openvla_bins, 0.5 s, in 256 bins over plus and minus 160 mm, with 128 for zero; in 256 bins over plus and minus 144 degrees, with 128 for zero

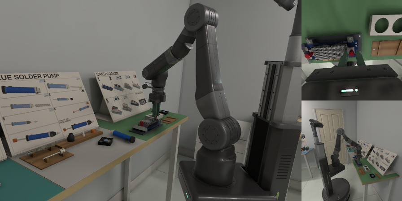R 27 77 1125, -8 98 19, 47 -14 87, 25. Base. Camera 360, 8 -98 -20

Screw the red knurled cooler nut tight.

128 128 128 132 76 117 58 128 128 128
